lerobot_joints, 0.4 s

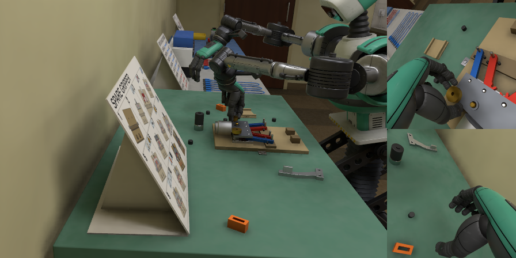R joints 106 57 -83 109 81 -66 23, 556 -151 127, -1 -1 -100, 86 51 -1, 67, tips 15 6 125, 21 88 126, 4 88 126, -12 88 122, -28 90 109. L joints 107 45 -96 96 128 -74 -71, 468 88 55, 0 1 -100, 44 90 1, 32, tips 15 -23 124, 23 -71 125, 7 -71 125, -10 -41 63, -21 -39 59. Torso joints 179. Base. Camera 617 1288 446, -2 -94 -35, -100 0 5
{"right_j1.pos": 106.3, "right_j2.pos": 57.2, "right_j3.pos": -83.0, "right_j4.pos": 108.5, "right_j5.pos": 81.4, "right_j6.pos": -65.7, "right_j7.pos": 23.3, "right_grip.pos": 69, "right_thumb_x.pos": 15.2, "right_thumb_y.pos": 5.9, "right_thumb_z.pos": 124.5, "right_index_x.pos": 20.8, "right_index_y.pos": 87.6, "right_index_z.pos": 125.5, "right_middle_x.pos": 4.0, "right_middle_y.pos": 87.5, "right_middle_z.pos": 125.8, "right_ring_x.pos": -12.2, "right_ring_y.pos": 88.2, "right_ring_z.pos": 122.0, "right_little_x.pos": -27.5, "right_little_y.pos": 90.2, "right_little_z.pos": 108.7, "left_j1.pos": 106.9, "left_j2.pos": 45.0, "left_j3.pos": -96.1, "left_j4.pos": 95.7, "left_j5.pos": 127.7, "left_j6.pos": -73.6, "left_j7.pos": -71.3, "left_grip.pos": 34, "left_thumb_x.pos": 14.6, "left_thumb_y.pos": -23.3, "left_thumb_z.pos": 124.2, "left_index_x.pos": 23.4, "left_index_y.pos": -70.6, "left_index_z.pos": 125.2, "left_middle_x.pos": 6.6, "left_middle_y.pos": -70.6, "left_middle_z.pos": 125.2, "left_ring_x.pos": -9.5, "left_ring_y.pos": -40.7, "left_ring_z.pos": 63.4, "left_little_x.pos": -21.2, "left_little_y.pos": -39.3, "left_little_z.pos": 59.0, "t1.pos": 179.4, "forward.pos": 0.0, "left.pos": 0.0, "turn_left.pos": 0.0}

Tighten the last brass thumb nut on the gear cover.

{"right_j1.pos": 106.5, "right_j2.pos": 57.2, "right_j3.pos": -82.9, "right_j4.pos": 108.6, "right_j5.pos": 81.5, "right_j6.pos": -65.8, "right_j7.pos": 23.3, "right_grip.pos": 69, "right_thumb_x.pos": 14.9, "right_thumb_y.pos": 6.5, "right_thumb_z.pos": 124.5, "right_index_x.pos": 20.9, "right_index_y.pos": 87.1, "right_index_z.pos": 125.6, "right_middle_x.pos": 4.0, "right_middle_y.pos": 87.4, "right_middle_z.pos": 125.8, "right_ring_x.pos": -12.2, "right_ring_y.pos": 88.1, "right_ring_z.pos": 122.0, "right_little_x.pos": -27.5, "right_little_y.pos": 90.2, "right_little_z.pos": 108.8, "left_j1.pos": 117.0, "left_j2.pos": 57.1, "left_j3.pos": -106.4, "left_j4.pos": 117.1, "left_j5.pos": 104.1, "left_j6.pos": -46.9, "left_j7.pos": -14.1, "left_grip.pos": 34, "left_thumb_x.pos": 14.8, "left_thumb_y.pos": -23.6, "left_thumb_z.pos": 124.3, "left_index_x.pos": 23.4, "left_index_y.pos": -70.7, "left_index_z.pos": 125.2, "left_middle_x.pos": 6.6, "left_middle_y.pos": -70.7, "left_middle_z.pos": 125.2, "left_ring_x.pos": -9.5, "left_ring_y.pos": -40.7, "left_ring_z.pos": 65.1, "left_little_x.pos": -20.9, "left_little_y.pos": -39.4, "left_little_z.pos": 59.3, "t1.pos": 178.4, "forward.pos": 0.0, "left.pos": 0.0, "turn_left.pos": 0.0}
